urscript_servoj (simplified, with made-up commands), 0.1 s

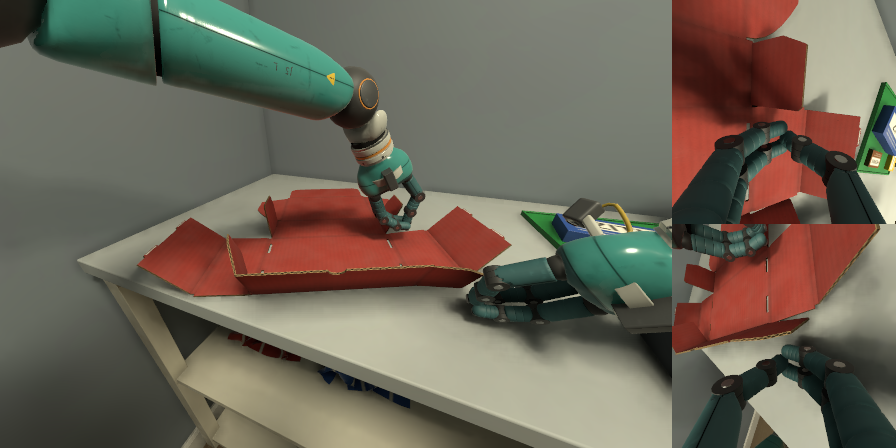R joints 53 82 -74 129 -136 25 -4, 397 -176 858, 43 54 -72, 7 -82 -57, 0, tips 0 -4 144, 12 5 146, -12 4 146. L joints 90 16 -82 52 -83 47 -32, 584 -130 871, 20 -47 -86, 7 -87 49, 0, tips 0 4 143, 12 -4 146, -12 -3 146. Torso joints 482. Base. Head 0 28. Camera 199 0 1065, 88 0 -47, 0 -100 0
right: servoj([0.9196, 1.4237, -1.2974, 2.2568, -2.3755, 0.4422, -0.0690])
right: rq_move(255)
right: set_thumb([0.000, -0.004, 0.144])
right: set_index([0.012, 0.005, 0.146])
right: set_middle([-0.012, 0.004, 0.146])
left: servoj([1.5678, 0.2751, -1.4371, 0.9161, -1.4416, 0.8260, -0.5639])
left: rq_move(255)
left: set_thumb([0.000, 0.004, 0.143])
left: set_index([0.012, -0.004, 0.146])
left: set_middle([-0.012, -0.003, 0.146])
set_torso([0.482])
set_base([0.000, 0.000, 0.0000])
set_head([0.0017, 0.4876])

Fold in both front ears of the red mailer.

right: servoj([0.9128, 1.4119, -1.2883, 2.2494, -2.3868, 0.4516, -0.0565])
right: set_thumb([0.000, -0.003, 0.143])
right: set_middle([-0.012, 0.003, 0.146])
left: servoj([1.5362, 0.2638, -1.4370, 0.8976, -1.4437, 0.8012, -0.5970])
left: rq_move(254)
left: set_thumb([0.000, 0.004, 0.144])
left: set_index([0.012, -0.005, 0.146])
left: set_middle([-0.012, -0.004, 0.146])
set_base([0.000, 0.000, 0.0001])
